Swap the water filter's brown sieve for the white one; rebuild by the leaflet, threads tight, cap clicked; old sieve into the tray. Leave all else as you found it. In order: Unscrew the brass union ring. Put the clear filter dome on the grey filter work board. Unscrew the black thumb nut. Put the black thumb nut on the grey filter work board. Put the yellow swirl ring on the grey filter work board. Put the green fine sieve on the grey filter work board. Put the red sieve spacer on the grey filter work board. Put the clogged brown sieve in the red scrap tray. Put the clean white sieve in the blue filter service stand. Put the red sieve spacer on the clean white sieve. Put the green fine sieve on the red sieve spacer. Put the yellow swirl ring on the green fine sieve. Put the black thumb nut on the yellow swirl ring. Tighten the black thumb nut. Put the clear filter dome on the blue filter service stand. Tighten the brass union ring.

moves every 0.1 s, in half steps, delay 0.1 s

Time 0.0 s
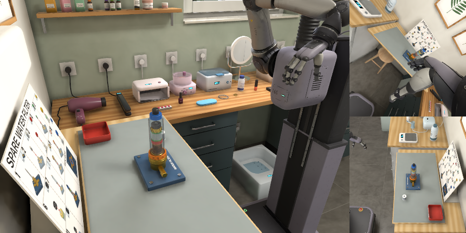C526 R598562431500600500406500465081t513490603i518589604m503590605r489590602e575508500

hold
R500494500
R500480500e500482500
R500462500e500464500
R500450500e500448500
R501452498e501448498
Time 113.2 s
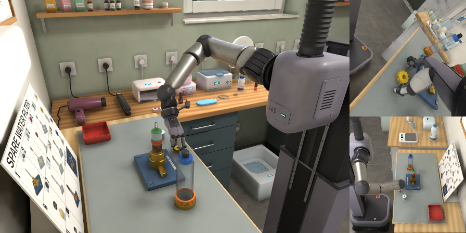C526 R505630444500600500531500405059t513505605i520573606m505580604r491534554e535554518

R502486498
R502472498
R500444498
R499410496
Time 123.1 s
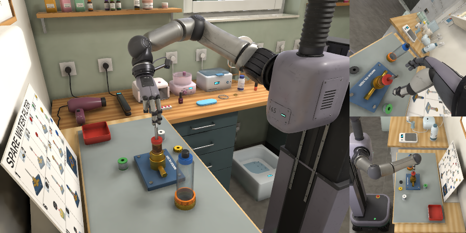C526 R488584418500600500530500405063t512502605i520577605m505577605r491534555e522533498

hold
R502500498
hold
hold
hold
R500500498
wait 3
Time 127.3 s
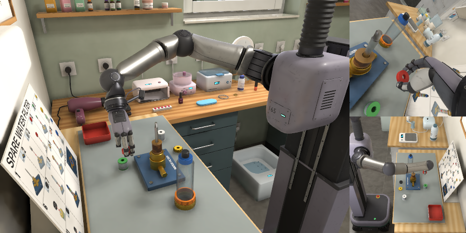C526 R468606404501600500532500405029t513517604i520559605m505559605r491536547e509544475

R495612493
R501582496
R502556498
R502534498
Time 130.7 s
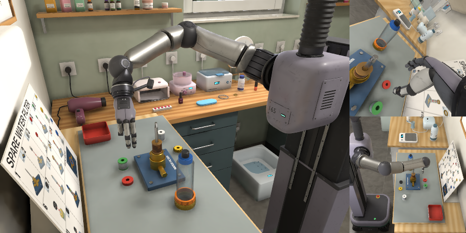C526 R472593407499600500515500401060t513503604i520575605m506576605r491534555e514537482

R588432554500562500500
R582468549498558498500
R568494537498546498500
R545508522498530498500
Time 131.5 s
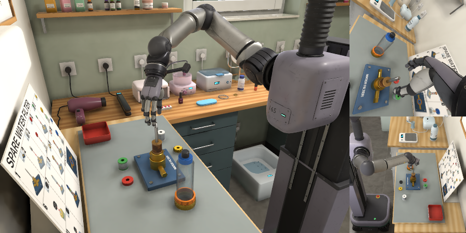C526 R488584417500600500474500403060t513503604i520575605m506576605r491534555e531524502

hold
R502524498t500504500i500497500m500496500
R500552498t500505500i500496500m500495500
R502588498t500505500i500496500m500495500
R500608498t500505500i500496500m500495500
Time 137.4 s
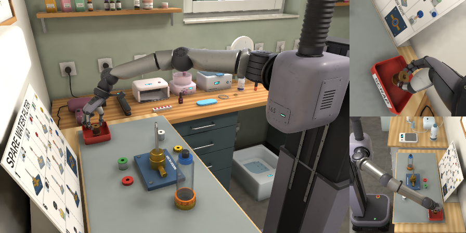C526 R423621472500600500426500432025t512519604i520556606m505557605r491536547e511560486

hold
hold
hold
Rt500506499i500497499m500497499
Rt500499500i500499500m500499500
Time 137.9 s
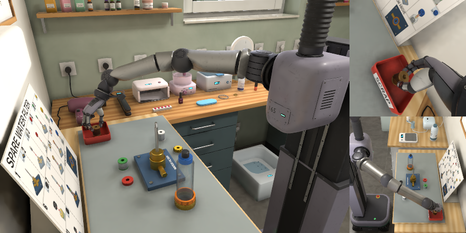C526 R423622472500600500426500433025t512519604i520557606m505557605r491536547e510560486

Rt500498500i500502500m500502500
Rt500498500i500503500m500503500
Rt500497500i500505500m500504500
Rt500493500i500510500m500509500r500499502
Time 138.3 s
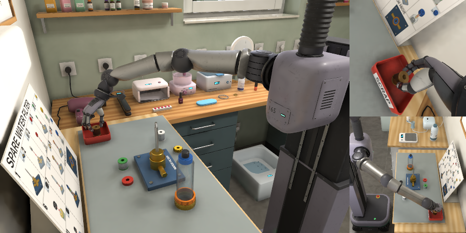C526 R423622472500600500426500433031t512516604i520559606m505560606r491536547e510560486

Rt500491500i500512500m500511500r500498505
Rr500498506
Rr500499505
Rr500500504
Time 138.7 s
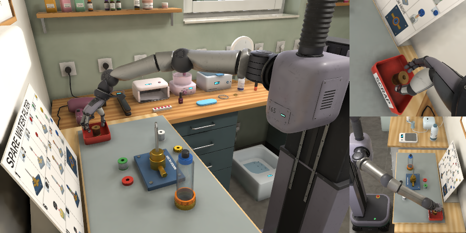C526 R423622472500600500426500433050t512508604i520570606m505570606r491534552e510560486

Rr500500503
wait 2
R502496498
R502484498
R502466498
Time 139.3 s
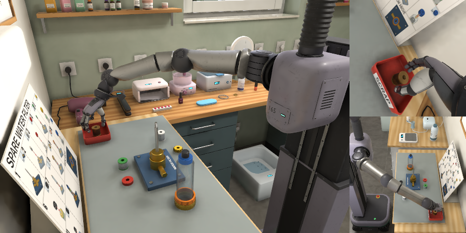C526 R423622472500600500426500433052t512507604i520571606m505571606r491534555e510560486

R521448497502494500500
R551440493502482500500e535440569
R586444487500468500500
R613456485500456500500
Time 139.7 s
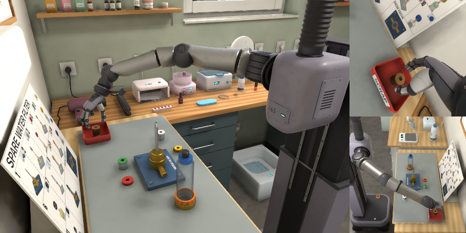C526 R425616471500600500428500431052t512507604i520571606m505571606r491534555e512555490

R630468481498450500500
R636478478500446500500
R640486476500444500500
R642490476500444500500
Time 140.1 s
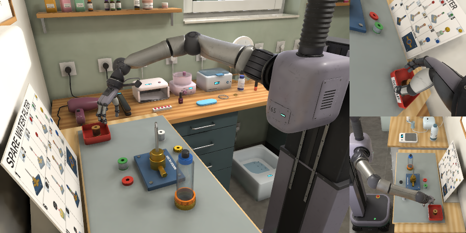C526 R443611469500600500446500416052t512507604i520571606m505571606r491534555e523548506

R642496476498444500500
R642498478498444498500
R640504478500444498500
R638508478500444498500
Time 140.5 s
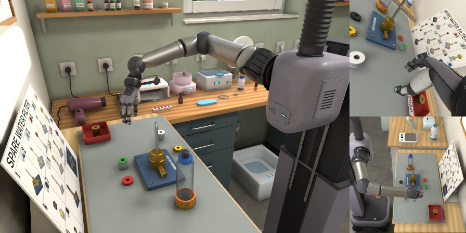C526 R464610466499600500472500404052t512507604i520571606m505571606r491534555e534551518

R626514480500450498500
R605520484500458498500
R574518490500470498500
R543514494
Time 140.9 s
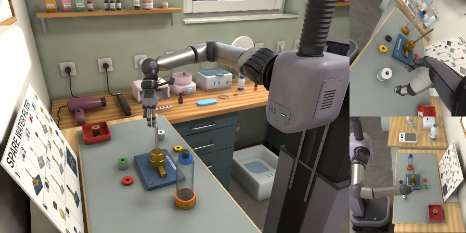C526 R483612463500600500499500400052t512507604i520571606m505571606r491534555e544561524

hold
R508502497
hold
hold
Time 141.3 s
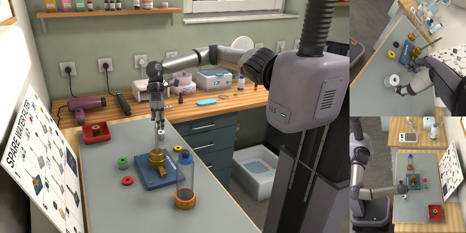C526 R489614463500600500507500400052t512507604i520571606m505571606r491534555e546564525

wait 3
R500500498
hold
hold
R500500498
hold
hold
R500522502
R499544504500500502500
R499558504
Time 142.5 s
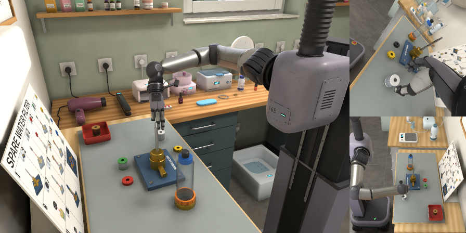C526 R489614463501600500507500400052t512507604i520571606m505571606r491534555e546564525

R500554502
R500538500
hold
R500508498
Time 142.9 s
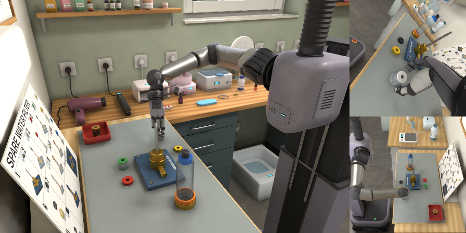C526 R488623464500600500507500400052t512507604i520571606m505571606r491534555e545563525

hold
hold
hold
Rt500505500i500497500m500496500
Rt500513500i500489500m500488500
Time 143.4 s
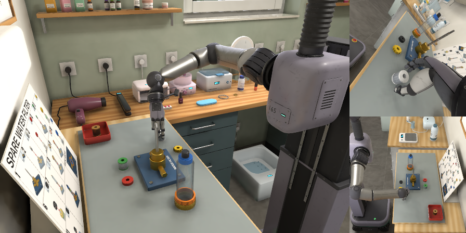C526 R488624463500600500507500400052t512507604i520571606m505571606r491534555e545563525

Rm500488500
Rt500511500i500488500m500487500
Rt500510500m500494500
Rt500505500i500493499
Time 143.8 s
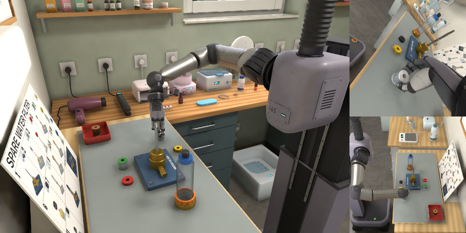C526 R488624463500600500507500400029t512519604i520561606m505559606r491534555e545563525

Rt501503499i499497499m500497498
Rt501510497i499494498m500494497r500500498
Rt502517494i498492497m500491496
Rt502519495i499491498r500500497
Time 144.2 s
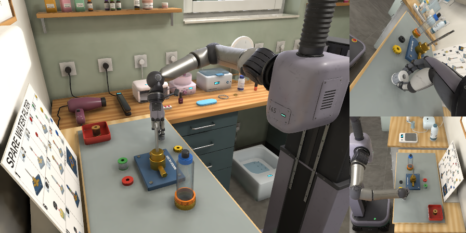C526 R488624463500600500507500400026t512519605i520558605m505556605r491534555e545563525

Rt502519495i499490498m500491497
Rr500500498
R502498498r500500498
R502492498r500500498
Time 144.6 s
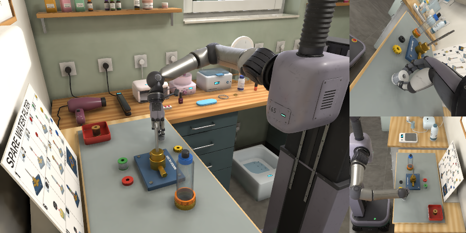C526 R488624463500600500507500400024t513520604i521558606m505556605r491534552e545563525

R502484498
R500470498r500500498
R500452498
R501420494
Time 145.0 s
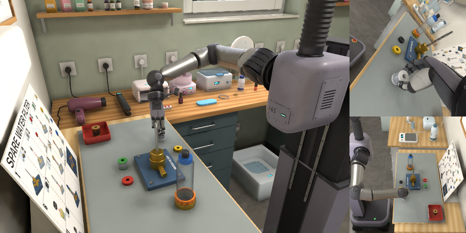C526 R488622464500600500507500400024t513520604i521557606m505556605r491534550e545563525

R502392488i498490497r500501498
R501370478
R500362466
R501364448
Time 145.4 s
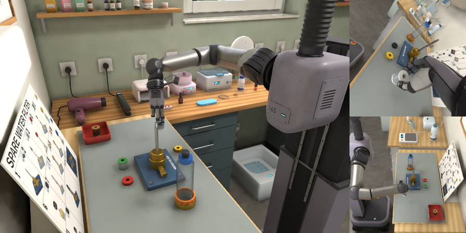C526 R488608462499600500507500400024t513520604i521557605m505556605r491535548e546564525

R501370430r500501499
R502384411
R502396395
R502414381
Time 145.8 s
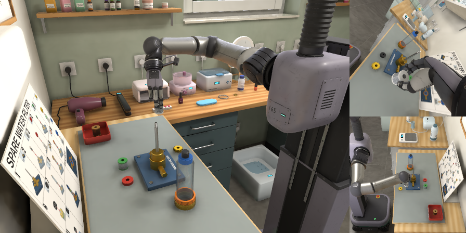C526 R488588453500600500507500400024t513520604i520557605m505556605r491536547e541553522

R501432369500500500500
R502454361e446416422
R500472361e446430416
R502494379
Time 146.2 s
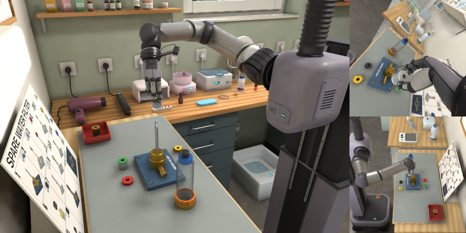C526 R488576435500600501507501400024t513520604i520557605m505556605r491536547e533538512

R502510407
R502514442
hold
R502504488
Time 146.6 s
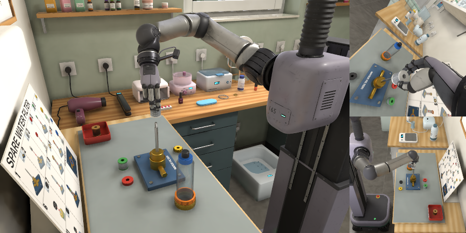C526 R488576418500600501507501400024t513520604i520557605m505556605r491536547e526531501

hold
hold
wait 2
R502504498
R501508496
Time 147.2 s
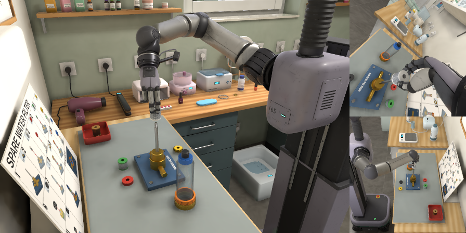C526 R488577417500600500507500400024t513520604i520557605m505556605r491536547e526531501

R501512496
R501514496
R502514498
R502516498
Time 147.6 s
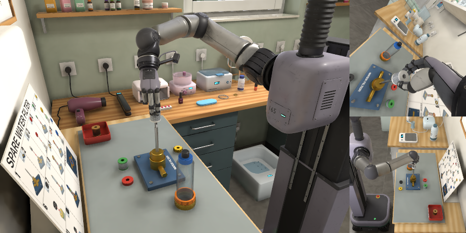C526 R488578417500600500507500400024t513520604i520557605m505556605r491536547e526531501

R502516500
R502516498500500498500
R502516498
R502516498
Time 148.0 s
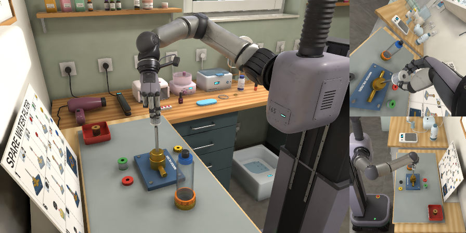C526 R488581417500600500507500400024t513520604i520557605m505556605r491536547e525532501

R502514498500500500500
R502514498
R502514498
R502514498
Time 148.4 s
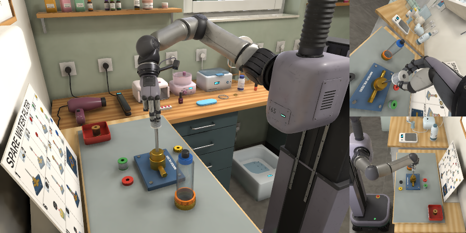C526 R488584417500600500507500400024t513520604i520557605m505556605r491536547e525533501

R500510498
R500506498t501519495m500492498
hold
hold
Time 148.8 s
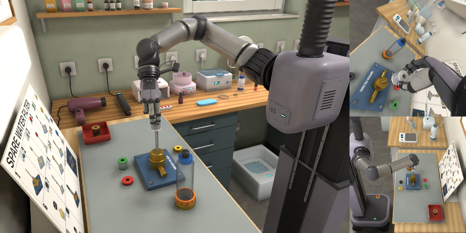C526 R488585417500600500507500400024t513520604i520557605m505556605r491536547e525533501

hold
R502514498
R502534498
R502566498
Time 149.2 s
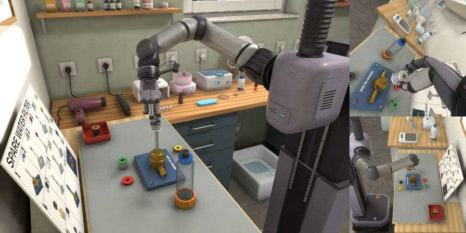C526 R488586417500600500507500400024t512520604i520557605m505556606r491536547e525533501

R502590500
R502596500
R502586500
R502560498
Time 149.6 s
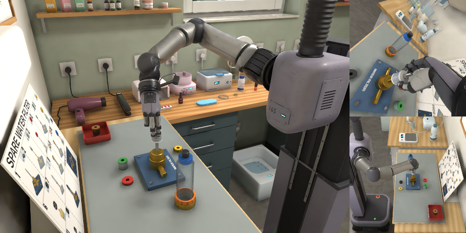C526 R488597417500600500507500400024t512520604i520557605m505556606r491536547e523537500

R502536498
hold
hold
hold
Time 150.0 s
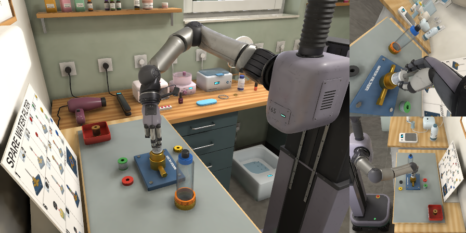C526 R488605417500600500507500400024t512520604i520557605m505556606r491536547e521539500

hold
Rt501514496i499492498m500493497
Rt500505499i500497499m500498499
Rt500499500i500501500m500501500
Rt500498500i500502500m500502500
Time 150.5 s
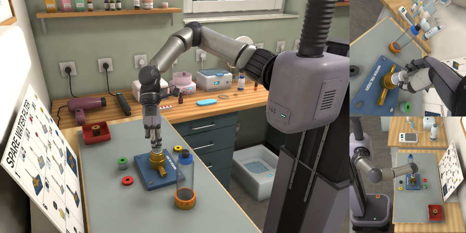C526 R488606417500600500507500400025t512519604i521557605m505556606r491536547e521539500

Rt500497500i500504500m500503500
Rt500496500i500504500m500504500
Rt500489500i499511500m500513500r500499504
Rt501490500i499512500m500514500r500498505
